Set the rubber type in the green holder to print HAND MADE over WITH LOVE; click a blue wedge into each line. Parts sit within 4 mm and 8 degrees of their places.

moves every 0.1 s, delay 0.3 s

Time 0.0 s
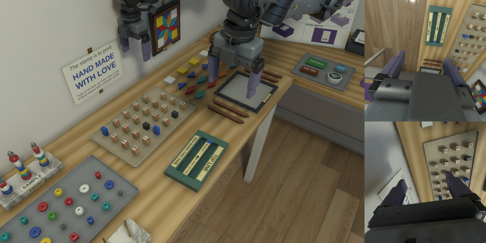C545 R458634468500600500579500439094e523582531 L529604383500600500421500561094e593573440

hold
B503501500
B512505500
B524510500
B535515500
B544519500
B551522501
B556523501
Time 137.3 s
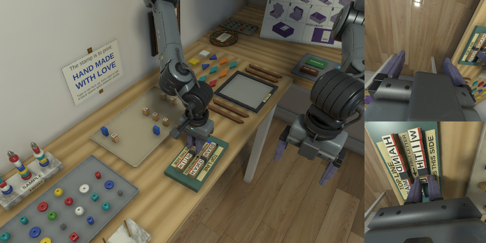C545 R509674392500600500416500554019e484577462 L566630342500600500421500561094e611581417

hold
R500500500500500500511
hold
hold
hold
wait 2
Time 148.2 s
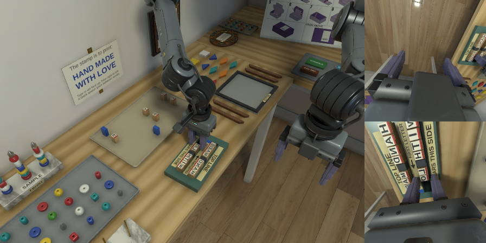C545 R511672396500600500418501557030e484577467 L566630342500600500421500561094e610581417

R471499524500549501500e515501537
R473500524500551501500e520500534
R473500523500551500500
R472500523500551500500
R472500523500551500500
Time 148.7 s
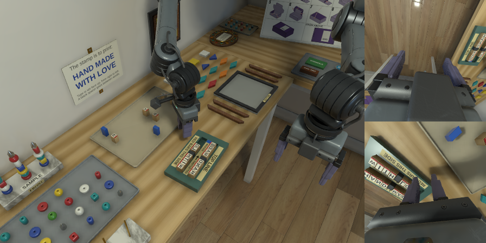C545 R499667406500600500472500596030e490579484 L566630342500600500421500561094e610581417

R472500524500551501500
R472500524500551501500
R472500523500551500500
R473500522500551500500
R473500522500551501500
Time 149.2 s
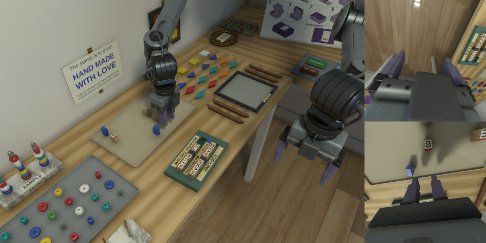C545 R484667419500600500565500576030e505579498 L566630342500600500421500561094e610581417

R473501522501550501500
R477502519501547500500
R483502515500542500500
R489502509500531501500
R493503505500518501500
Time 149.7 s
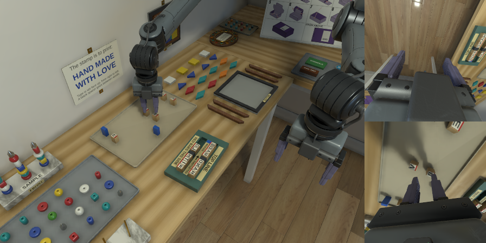C545 R469667432500600500599500488030e521579497 L566630342500600500421500561094e611581417

R496502502500508500500
hold
hold
hold
hold
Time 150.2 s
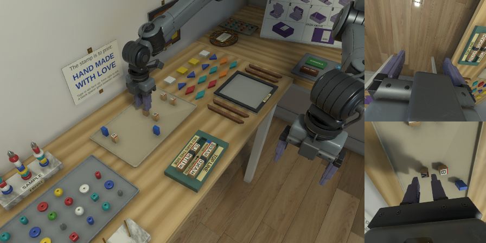C545 R464669437500600500581500442030e527580491 L566630342500600500421500561094e611581417

R500506499
R500512499
R500514500
R500512500
R500509500
R500506500
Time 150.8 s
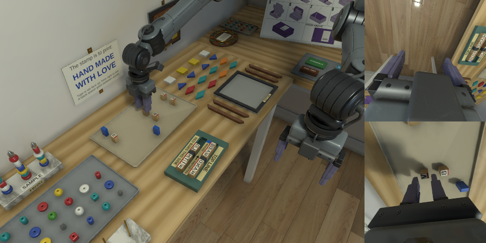C545 R464671437500600500581500442030e526580491 L566630342500600500421500561094e611581417

hold
hold
R501500500500500500482
R501500500
hold
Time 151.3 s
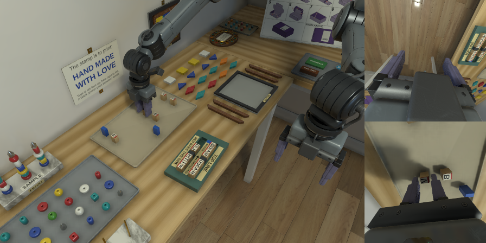C545 R464676437500600500581500442030e524580490 L566630342500600500421500561094e611581417

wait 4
R500500500500500500492
hold
hold
R500497500
R500492500
R500485500500497500500
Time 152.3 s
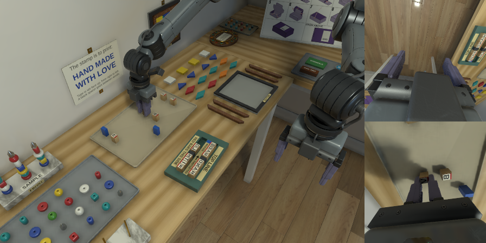C545 R464676437500600500581500442019e524580491 L566630342500600500421500561094e611581417

R502479498500491500500
R510478492500480500500
R519480486500468500500
R526486481500457500500
R529493478500451500500e482498513
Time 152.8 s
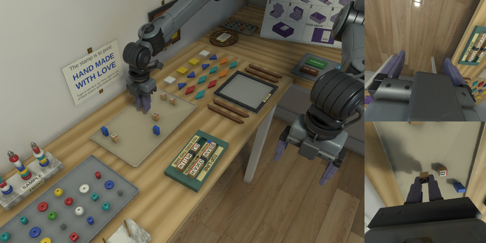C545 R464669437500600500585500447019e526580492 L566630342500600500421500561094e611581417

R530498477500448500500
R531500477500448499500
R530500477500448499500
R531501476500448499500
R531501477500448500500
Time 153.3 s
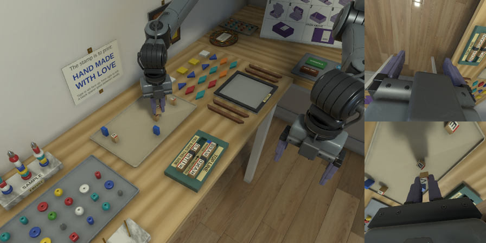C545 R478663426499600500597501525019e518578500 L566630342500600500421500561094e611581417

R530500477500448499500
R530500477500448499500
R531500476499448499500
R530500478500449499500e481502469
R529501478500449500500e485501466
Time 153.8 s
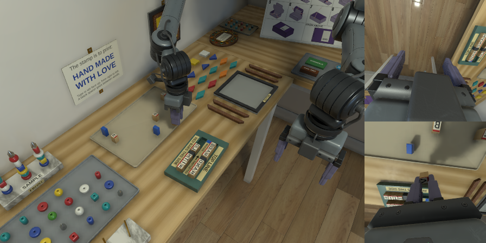C545 R496663412500600500521500598019e500579495 L566630342500600500421500561094e611581417

R526502480500452500500
R520504485500457499500
R512505491500469499500
R506505496500481500500
R502503499500491500500
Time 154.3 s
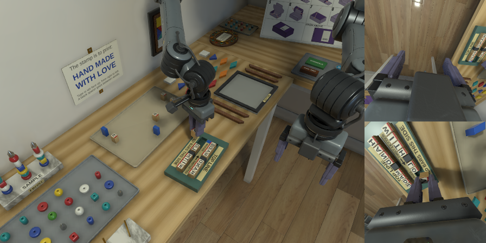C545 R511664401500600500432500574019e488579478 L566630342500600500421500561094e611581417

R500501499
hold
hold
R500506500
R500511500
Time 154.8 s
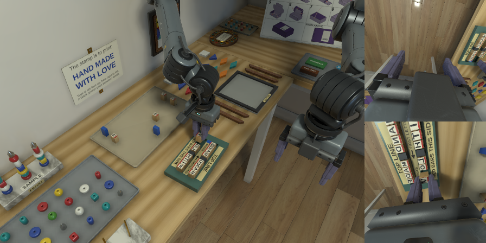C545 R514666399500600500416500554019e484578471 L566630342500600500421500561094e611581417

R500512500
R500512500
R499511499
R499509499
R500507499
